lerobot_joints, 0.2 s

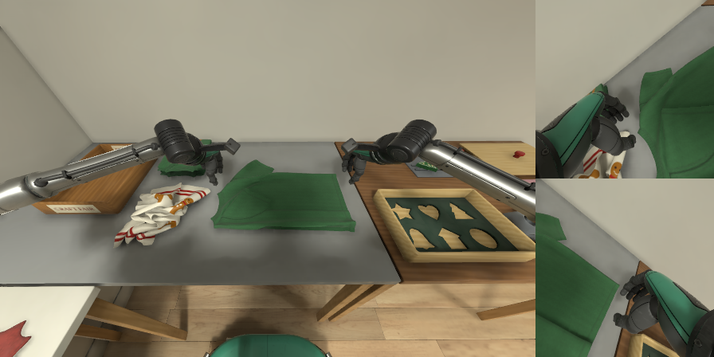R joints 58 63 -51 113 47 -69 46, 547 -253 109, 5 1 -100, 100 0 5, 36, tips 15 22 125, 21 72 126, 4 72 126, -12 73 122, -28 74 110. L joints 79 53 -76 114 45 -73 63, 543 154 108, 3 -1 -100, -100 -1 -3, 35, tips 15 -22 124, 21 -72 125, 4 -72 126, -12 -73 122, -28 -74 109. Torso joints 227. Base. Head 0 36. Camera 146 -3 482, 72 0 -70, 0 -100 0
{"right_j1.pos": 57.8, "right_j2.pos": 62.9, "right_j3.pos": -51.2, "right_j4.pos": 113.4, "right_j5.pos": 47.0, "right_j6.pos": -69.2, "right_j7.pos": 46.5, "right_grip.pos": 37, "right_thumb_x.pos": 15.0, "right_thumb_y.pos": 21.7, "right_thumb_z.pos": 124.6, "right_index_x.pos": 21.0, "right_index_y.pos": 72.5, "right_index_z.pos": 125.7, "right_middle_x.pos": 3.9, "right_middle_y.pos": 72.3, "right_middle_z.pos": 125.5, "right_ring_x.pos": -12.3, "right_ring_y.pos": 73.1, "right_ring_z.pos": 121.6, "right_little_x.pos": -27.6, "right_little_y.pos": 74.4, "right_little_z.pos": 109.6, "left_j1.pos": 78.9, "left_j2.pos": 53.1, "left_j3.pos": -75.8, "left_j4.pos": 113.6, "left_j5.pos": 45.1, "left_j6.pos": -73.3, "left_j7.pos": 63.5, "left_grip.pos": 37, "left_thumb_x.pos": 14.7, "left_thumb_y.pos": -21.6, "left_thumb_z.pos": 124.3, "left_index_x.pos": 20.9, "left_index_y.pos": -72.0, "left_index_z.pos": 125.3, "left_middle_x.pos": 3.9, "left_middle_y.pos": -72.0, "left_middle_z.pos": 125.6, "left_ring_x.pos": -12.2, "left_ring_y.pos": -72.7, "left_ring_z.pos": 121.7, "left_little_x.pos": -27.7, "left_little_y.pos": -74.4, "left_little_z.pos": 109.4, "t1.pos": 227.2, "forward.pos": 0.0, "left.pos": 0.0, "turn_left.pos": 0.0, "pan.pos": -0.1, "tilt.pos": 36.1}

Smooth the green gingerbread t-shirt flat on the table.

{"right_j1.pos": 57.9, "right_j2.pos": 62.5, "right_j3.pos": -51.3, "right_j4.pos": 113.0, "right_j5.pos": 46.9, "right_j6.pos": -69.4, "right_j7.pos": 46.3, "right_grip.pos": 37, "right_thumb_x.pos": 15.2, "right_thumb_y.pos": 22.2, "right_thumb_z.pos": 124.6, "right_index_x.pos": 20.9, "right_index_y.pos": 71.8, "right_index_z.pos": 125.7, "right_middle_x.pos": 4.0, "right_middle_y.pos": 71.5, "right_middle_z.pos": 125.5, "right_ring_x.pos": -12.2, "right_ring_y.pos": 72.3, "right_ring_z.pos": 121.6, "right_little_x.pos": -27.5, "right_little_y.pos": 73.8, "right_little_z.pos": 109.6, "left_j1.pos": 78.8, "left_j2.pos": 53.1, "left_j3.pos": -75.9, "left_j4.pos": 113.2, "left_j5.pos": 45.2, "left_j6.pos": -73.1, "left_j7.pos": 63.2, "left_grip.pos": 37, "left_thumb_x.pos": 14.8, "left_thumb_y.pos": -21.3, "left_thumb_z.pos": 124.4, "left_index_x.pos": 20.9, "left_index_y.pos": -71.2, "left_index_z.pos": 125.3, "left_middle_x.pos": 3.9, "left_middle_y.pos": -71.2, "left_middle_z.pos": 125.5, "left_ring_x.pos": -12.2, "left_ring_y.pos": -73.0, "left_ring_z.pos": 121.7, "left_little_x.pos": -27.7, "left_little_y.pos": -74.6, "left_little_z.pos": 109.4, "t1.pos": 227.1, "forward.pos": 20.8, "left.pos": 10.1, "turn_left.pos": 0.1, "pan.pos": -0.1, "tilt.pos": 36.1}
